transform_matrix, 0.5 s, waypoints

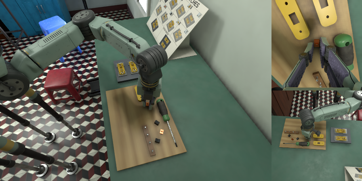R 725 -59 34, 0 0 -100, 97 -25 0, 14. Camera 650 -358 552, 5 58 -81, 99 -11 -2
matrix: 0.252 0.968 0.002 0.725 0.968 -0.252 0.000 -0.059 0.000 0.002 -1.000 0.034; gripper: 0.014

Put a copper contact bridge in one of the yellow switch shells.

matrix: 0.250 0.968 -0.003 0.726 0.968 -0.250 -0.003 -0.059 -0.004 -0.002 -1.000 0.034; gripper: 0.000
